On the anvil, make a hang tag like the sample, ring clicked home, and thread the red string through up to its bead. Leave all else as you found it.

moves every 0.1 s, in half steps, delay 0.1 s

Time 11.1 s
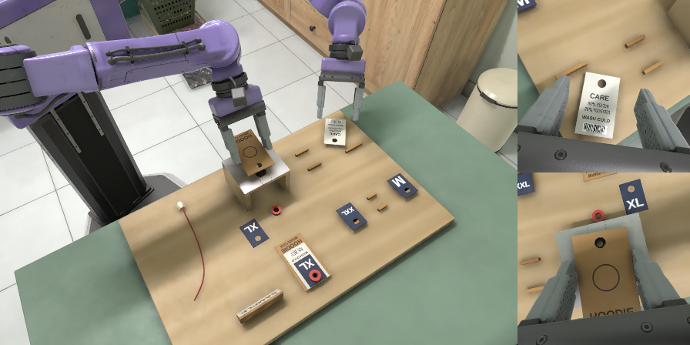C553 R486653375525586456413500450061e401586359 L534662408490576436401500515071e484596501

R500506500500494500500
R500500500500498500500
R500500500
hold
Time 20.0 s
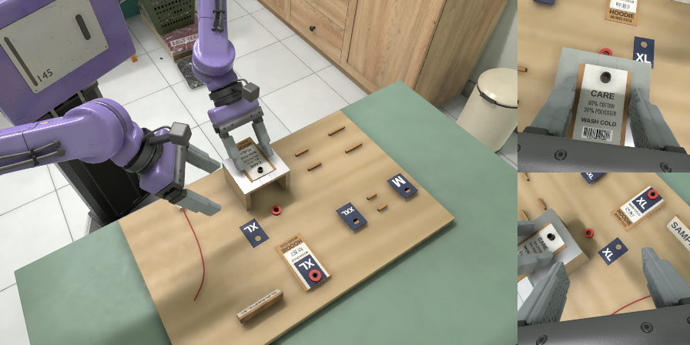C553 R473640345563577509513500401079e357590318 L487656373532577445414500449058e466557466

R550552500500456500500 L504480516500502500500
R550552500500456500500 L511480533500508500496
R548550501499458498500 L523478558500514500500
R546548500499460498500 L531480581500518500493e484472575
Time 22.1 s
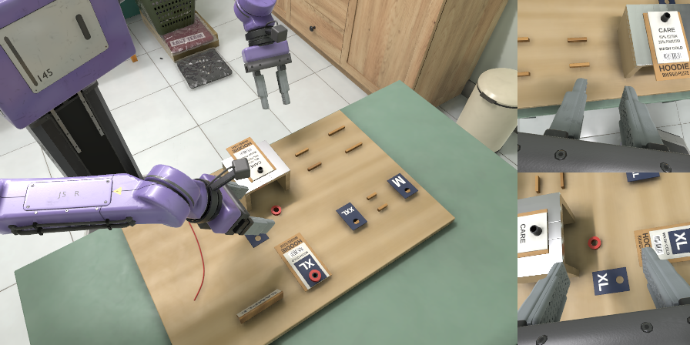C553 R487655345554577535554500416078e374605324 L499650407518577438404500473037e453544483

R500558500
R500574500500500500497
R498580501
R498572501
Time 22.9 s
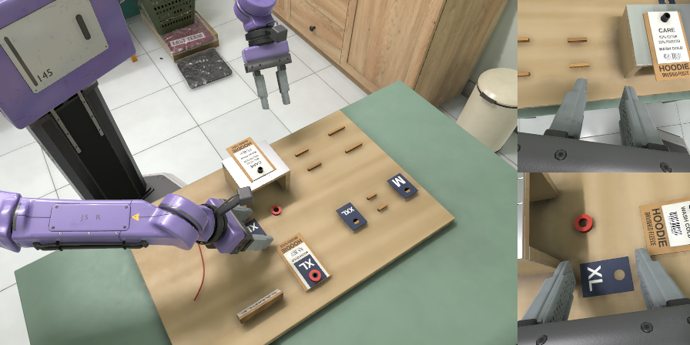C553 R487674345554577535554500416066e376614325 L499650407518577438404500473037e453544483

R500502500500500500485
hold
hold
hold
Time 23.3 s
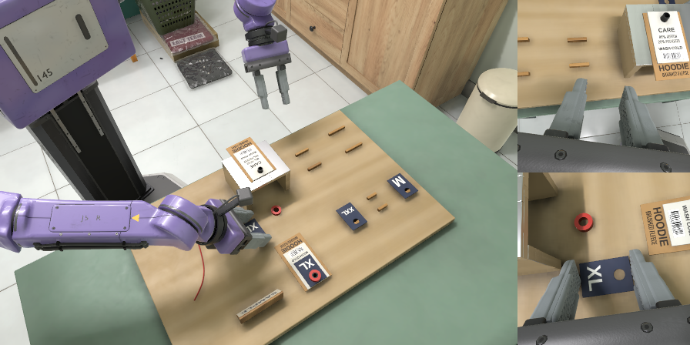C553 R487674345554577535554500416055e375614325 L499650407518577438404500473037e453544483

R500502500500502500495
hold
R500502500500500500500
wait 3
R500496500
R499486498
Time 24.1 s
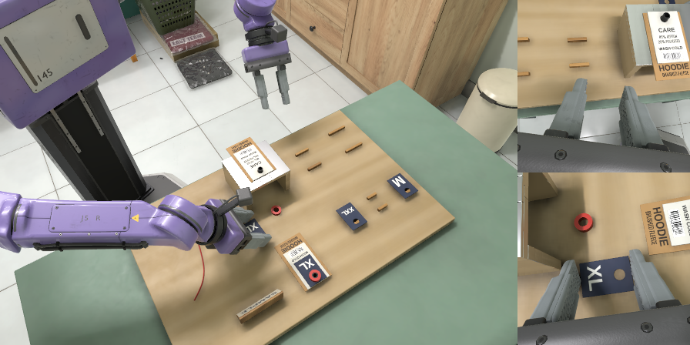C553 R487674345554576535554500416055e375614325 L499650407518577438404500473037e453544483

R500468496
R500446491
R500416496500502500500
R500396504
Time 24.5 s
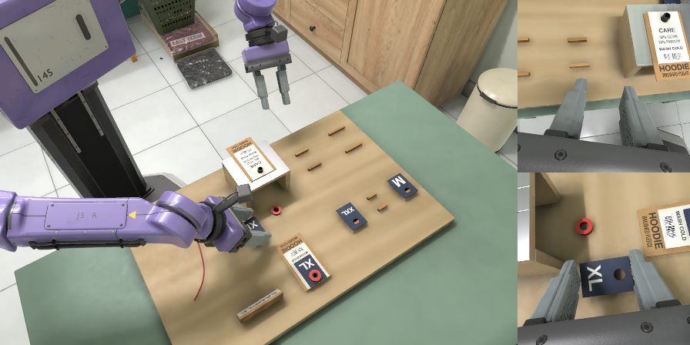C553 R487668344554577535554500416055e374610324 L499650407517577438404500473037e453544483

R502398538
R505416572500502500500
R508448607
R510476622
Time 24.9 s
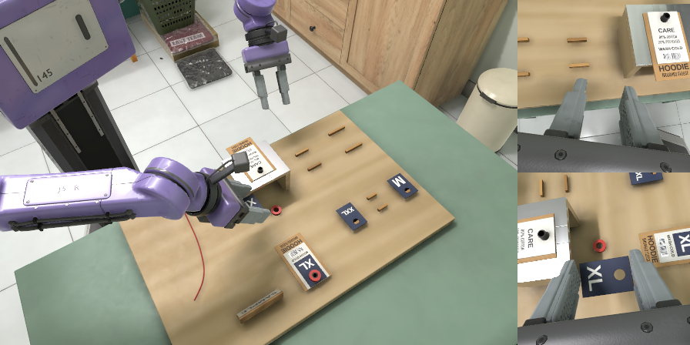C553 R488651351555577534552500415055e375601324 L499650407518577438404500473037e453544483

R509500621
R508512603500502500500
R506518565
R503518530
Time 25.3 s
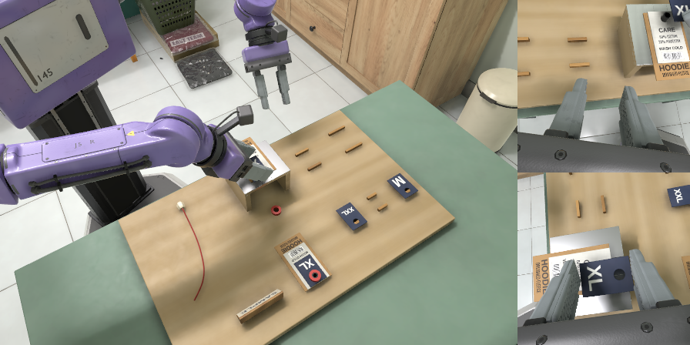C553 R489651372555577533552500414055e380599328 L499650407517577438404500473037e453544483

R499512507
hold
R500502500
hold
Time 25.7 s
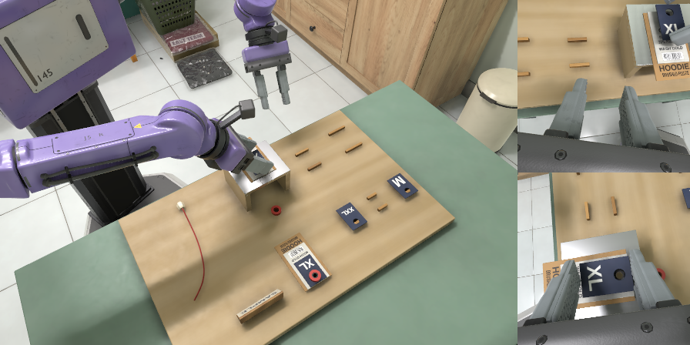C553 R490653374555577533552500414055e381599329 L499650407518577438404500473037e453544483

hold
R500502500
hold
R498506501
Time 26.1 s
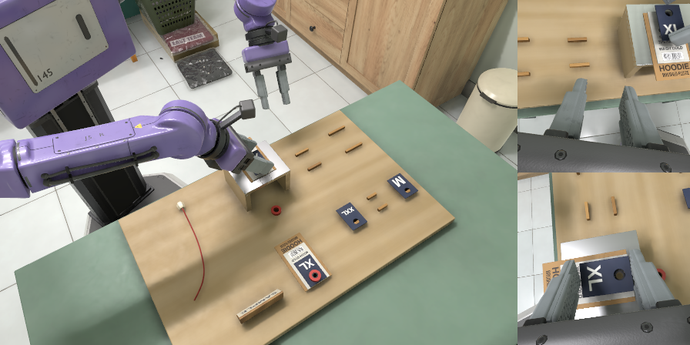C553 R490653374555577533552500414055e381600329 L499650407518577438404500473037e453544483

R498506501
R498508501
R500508500
R500510500
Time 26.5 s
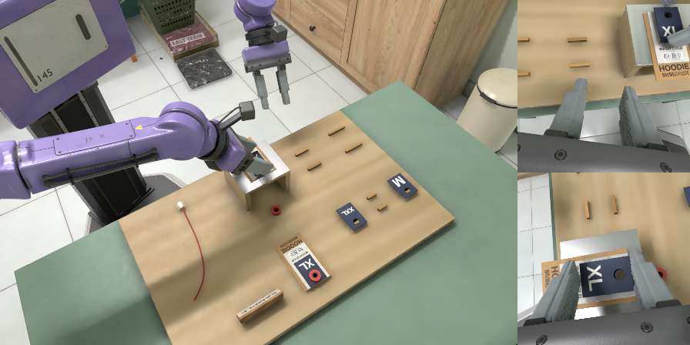C553 R490654374555577533552500414055e381600329 L499650407518577438404500473037e453544483

R500512500
hold
hold
hold
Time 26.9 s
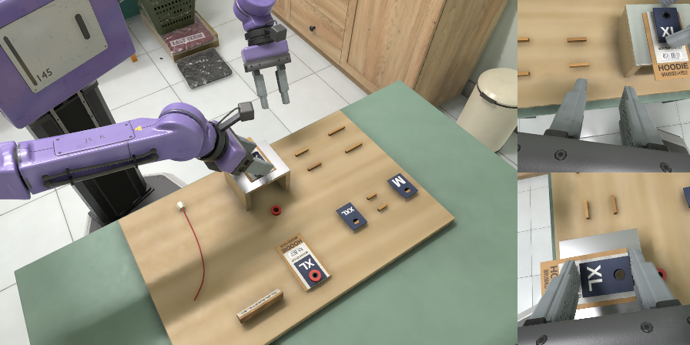C553 R490654374556576533552499414055e381600329 L499650407518577438404500473037e453544483

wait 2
R500504500
R500500500
R500498500
hold
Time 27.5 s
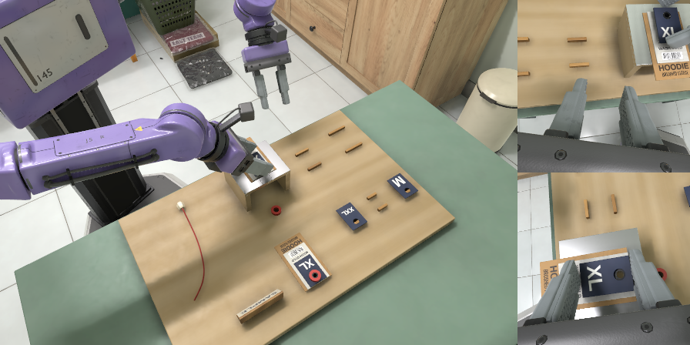C553 R490655374555576533552499414055e381600329 L499650407518577438404500473037e453544483

R499502498
R499504498
R499506498
R500506500
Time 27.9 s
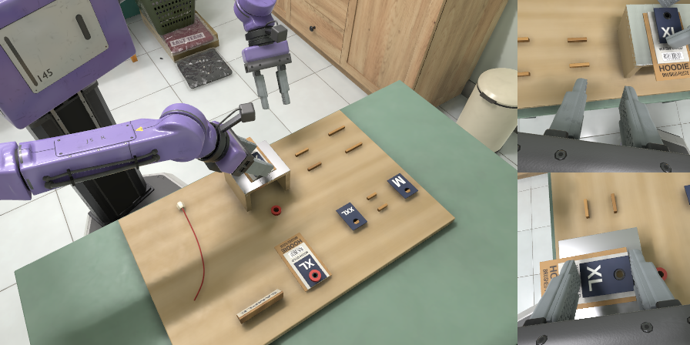C553 R489655374555577533552500414055e381601329 L499650407518577438404500473037e453544483

hold
hold
R500500500
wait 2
R500500500500500500510
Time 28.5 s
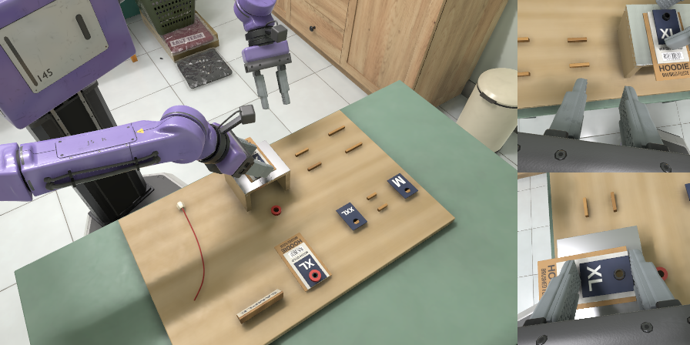C553 R490656374555577533552500414055e381601329 L499650407518577438404500473037e453544483

R500500500500500500509
hold
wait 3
R500496500
R500488500
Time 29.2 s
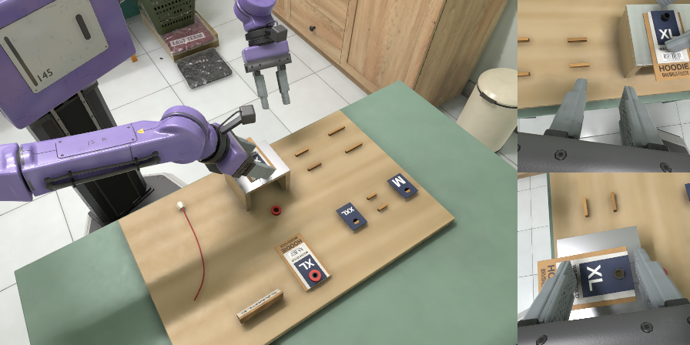C553 R490656374555577533552500414064e381601329 L499650407518577438404500473037e453544483

R503480494500498500497
R509474484
R520464466500494500493
R534450445500490500500
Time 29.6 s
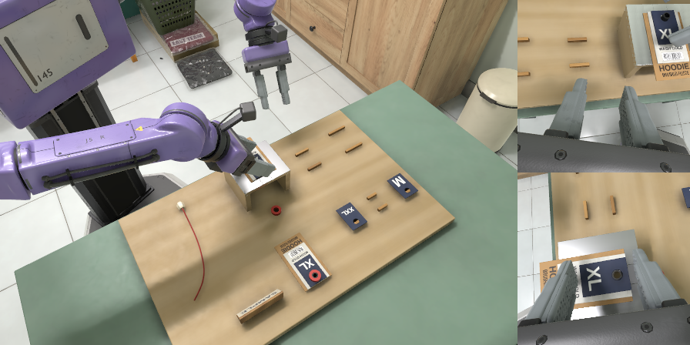C553 R491652372555577533552500415054e381600329 L499650407518577438404500473037e453544483

R543446429500486500492
R549452419500482500500
R546484425500480500497
R536532441502478499500
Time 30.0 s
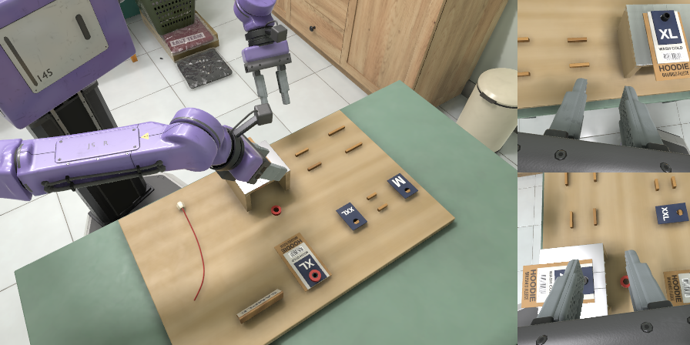C553 R498643359551577538560500420043e387600334 L499650407518577438404500473037e453544483

R523576462500478500500
R510600481500482500500
R503592494499486498500
R499570498499492498500
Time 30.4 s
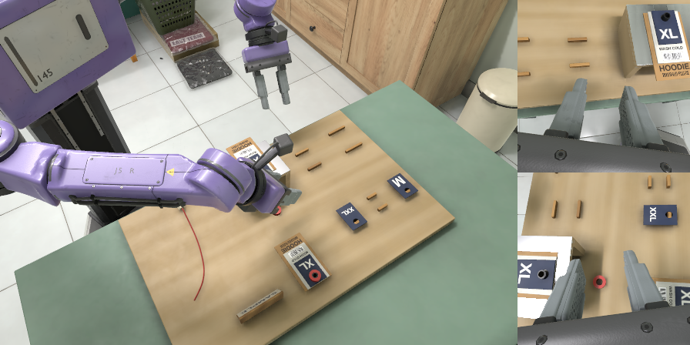C553 R502656353545577545570501428043e395610343 L499650407518577438404500473037e453544483

R497542499
R497520499498498501500
hold
hold
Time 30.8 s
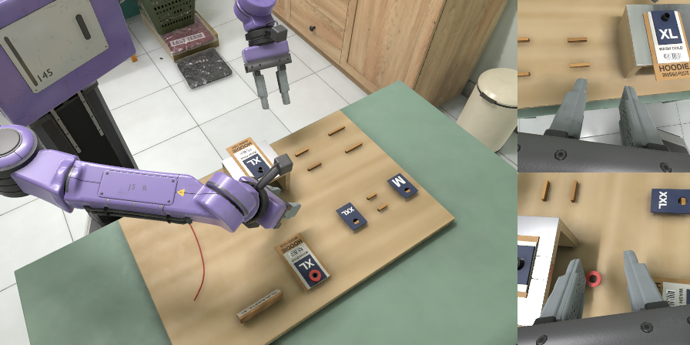C553 R502664353544577546572500431043e396612344 L499650407518577438404500473037e453544483

R501500502
hold
hold
R496508505500500500495
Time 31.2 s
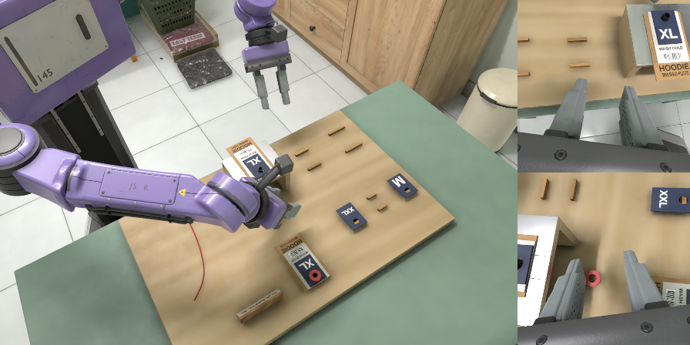C553 R502664353544577546572500431043e396612345 L499650407517577438404500473037e453544483

R492516511500500500485
R485530519
R483540523
R485544522
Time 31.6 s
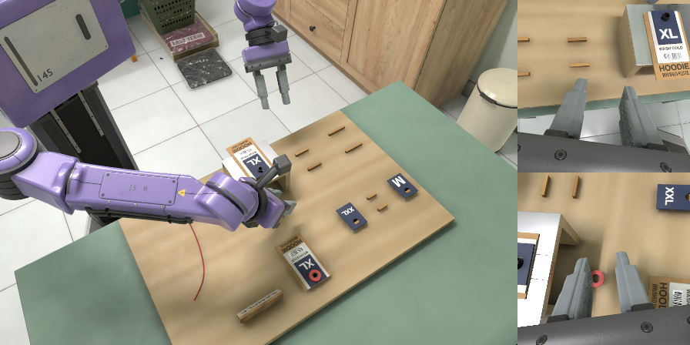C553 R500667355544577546572500431028e393614341 L499650407517577438404500473037e453544483

R492538514
R495526507
R499516503
hold
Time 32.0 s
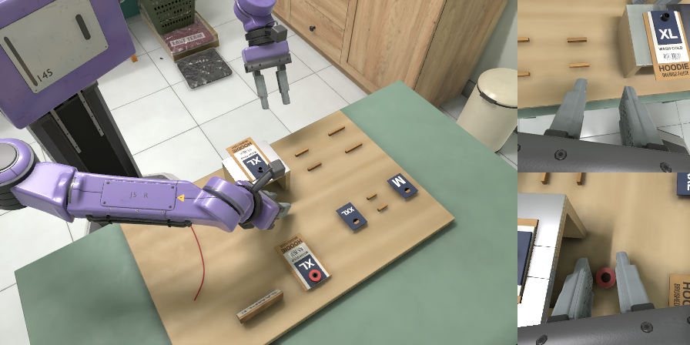C553 R499673358544577546572500431028e392617341 L499650407517577438404500473037e453544483

hold
hold
R500500500500500500485
hold
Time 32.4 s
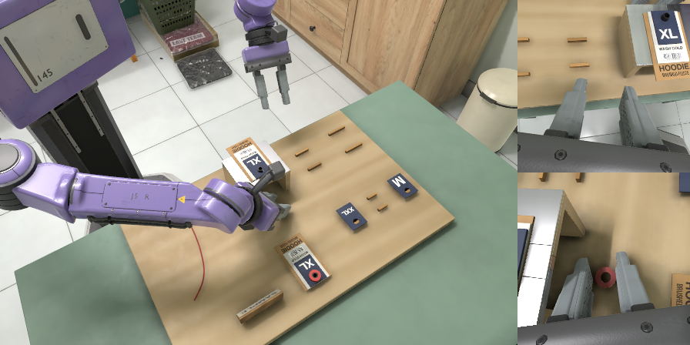C553 R499674358544577546572500431027e392617341 L499650407518577438404500473037e453544483

hold
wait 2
R498500501499500498490
hold
hold
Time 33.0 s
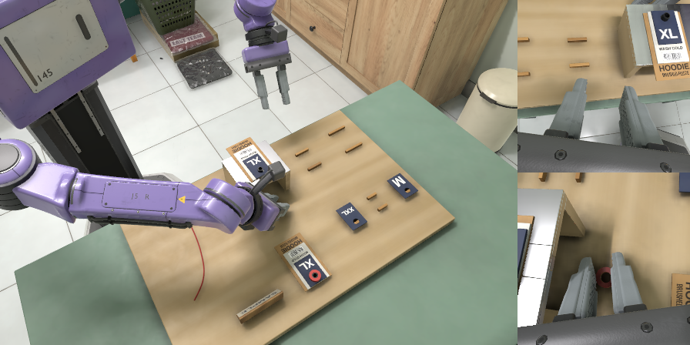C553 R499674358545577546572500431020e392617340 L499650407517577438404500473037e453544483

R499500498
hold
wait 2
R501496497
R503490496
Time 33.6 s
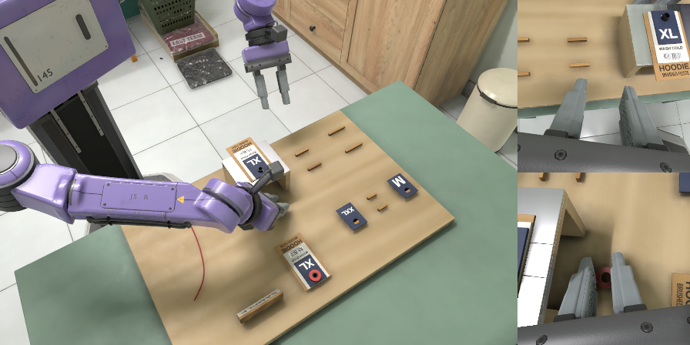C553 R499674358545577546572500431020e392617340 L499650407518577438404500473037e453544483

R506480490
R508472486
R508468486500506500500
R505466493500514500500
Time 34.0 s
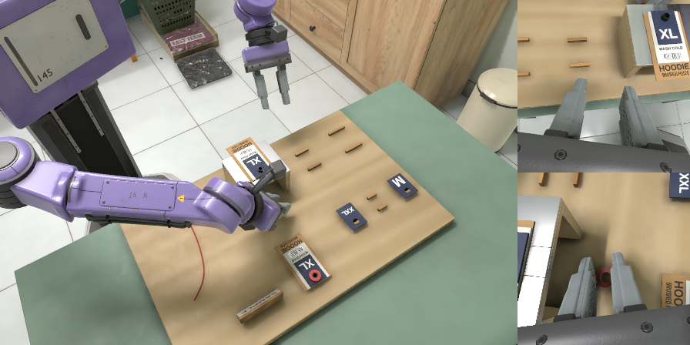C553 R500670356545577546571500430020e393615341 L499650407518577438404500473037e453544483

R503458496500528500500
R502450499500536500500
R499444503500542500500
R497446506500542500500e471446468
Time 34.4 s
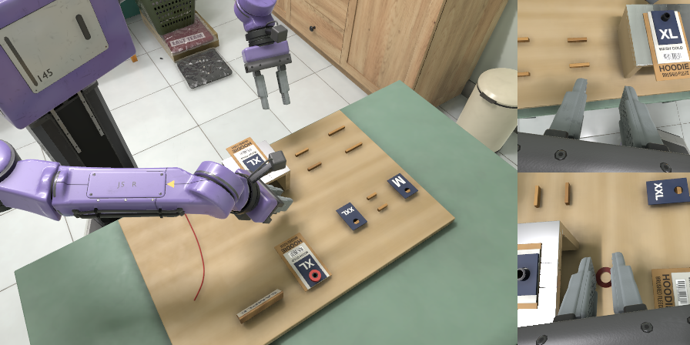C553 R500662355553577536556499417020e388609335 L499650407517577438404500473037e453544483

R494454510500544500500e476440477 Le500500500
R493458515502544499500
R488466520501544502500
R484470525501544502500
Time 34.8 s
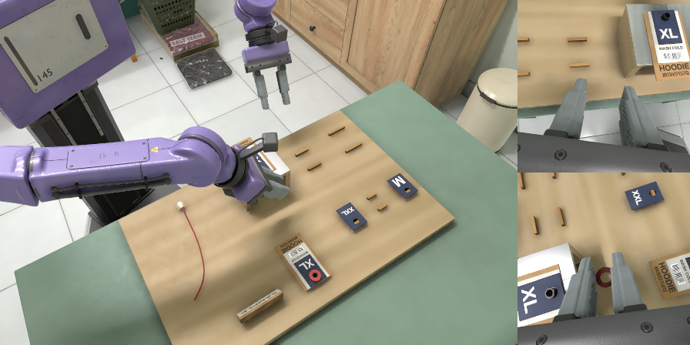C553 R499654358561577520532499405020e384599332 L499650407517577438404500473037e453544483

R482478530500544500500
R478484535500544500500
R477488538500544500500
R475490538501544502500
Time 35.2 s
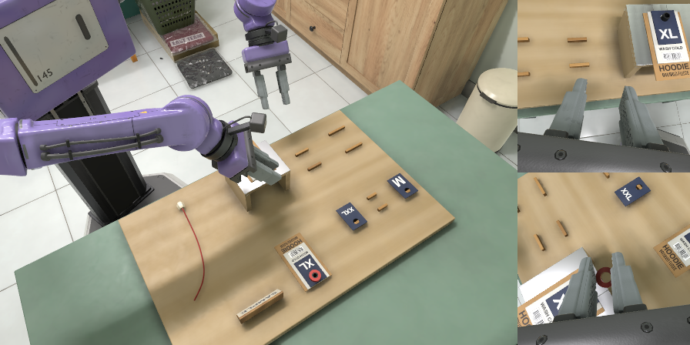C553 R496651363564577503506499400020e384588334 L499650407517577438404500473037e453544483

R478498535500544500500
R482506526500542500500
R488514516500534500500
R494516506502522499500
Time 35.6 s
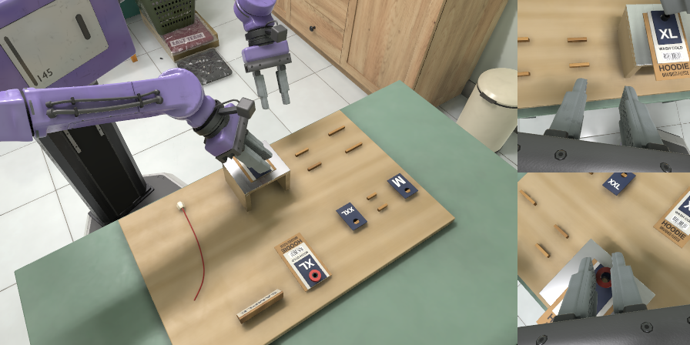C553 R492651369563577487481499402020e387582339 L499650407518577438404500473037e453544483

R497512499500512500500
R499506498
hold
hold
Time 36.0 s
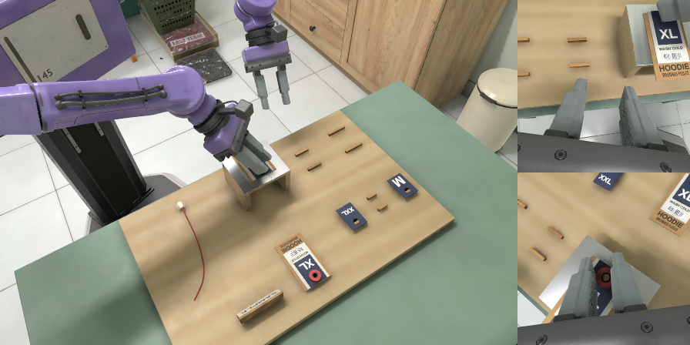C553 R492653369562577484476499403020e388582340 L499650407518577438404500473037e453544483

R500502500
R500504500
R502506499
R500506500
R500506500
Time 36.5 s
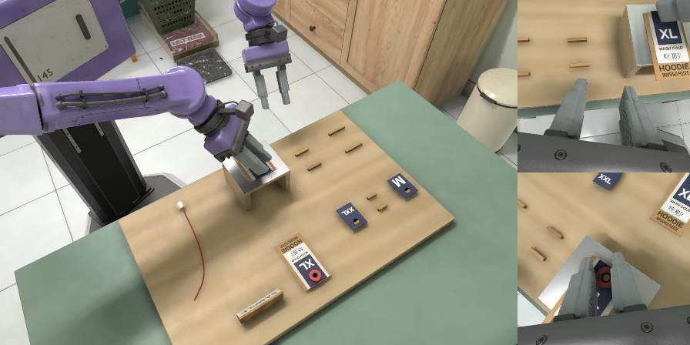C553 R492653368562577484476499403020e388583340 L499650407518577438404500473037e453544483

R498508501
hold
hold
hold
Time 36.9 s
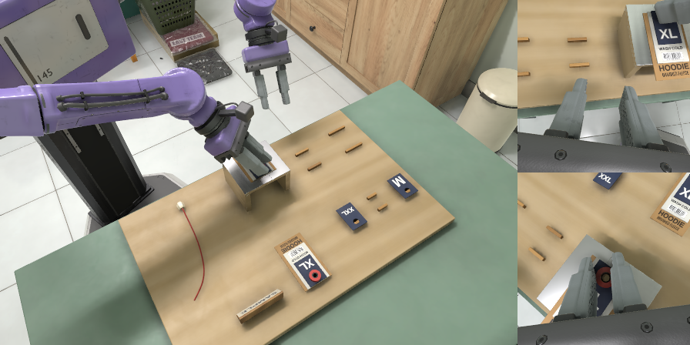C553 R492654369562577484476499403020e388583340 L499650407518577438404500473037e453544483

R500500500
R500496500
R500494500
hold
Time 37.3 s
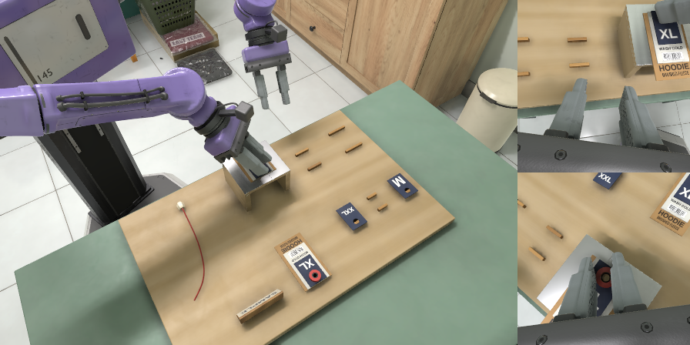C553 R492654369562577484476499403020e388583340 L499650407517577438404500473037e453544483

R500498500
R500504500
R500506500
R500508500
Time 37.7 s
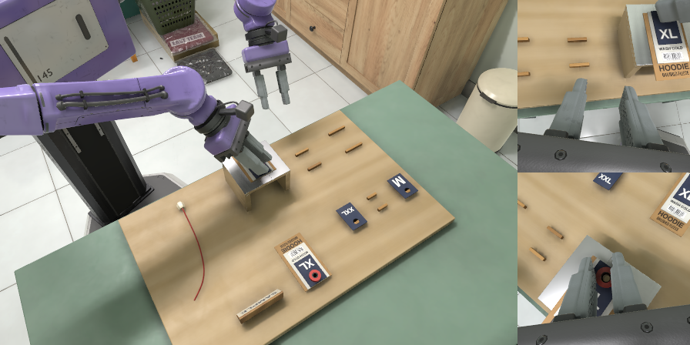C553 R492654369562577484476499403020e388583340 L499650407518577438404500473037e453544483

R498506501
hold
hold
hold
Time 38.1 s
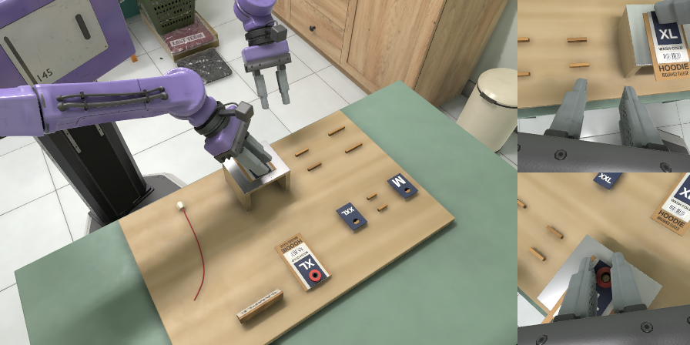C553 R492654369562576484476499403020e388583340 L499650407518577438404500473037e453544483

R500500500
R500496500
R500494500
R498494501
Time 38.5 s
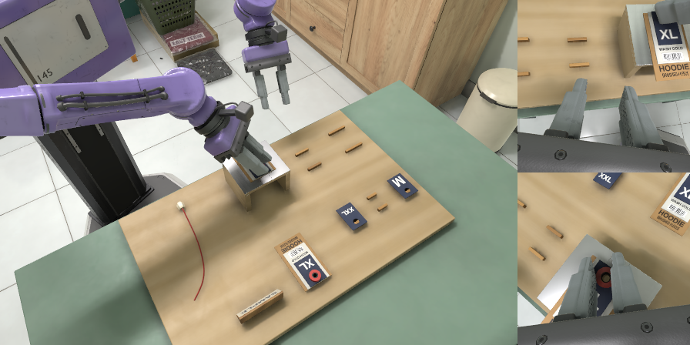C553 R492654369562577484476499403020e388583340 L499650407517577438404500473037e453544483

R498498501
R498504501
R500508500
R500508500
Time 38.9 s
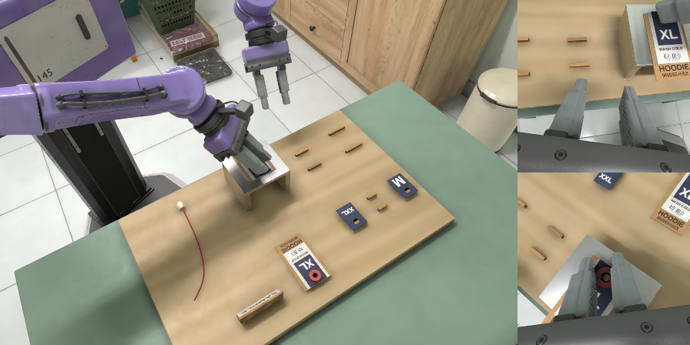C553 R492654369562577484476499403020e388583340 L499650407518577438404500473037e453544483

hold
R500502500
hold
hold
R500500500500500500510
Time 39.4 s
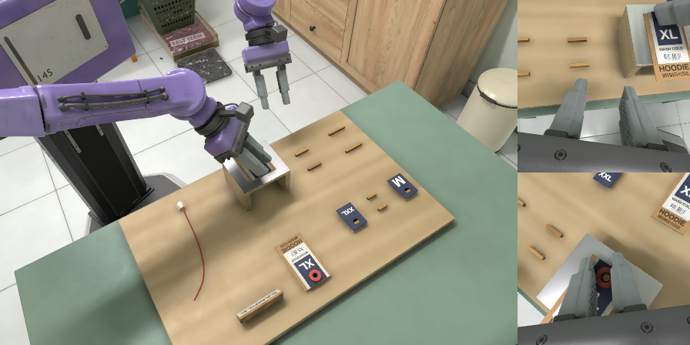C553 R492655369562577484476499403020e388583340 L499650407518577438404500473037e453544483

R500500500500500500507
hold
hold
R498496501
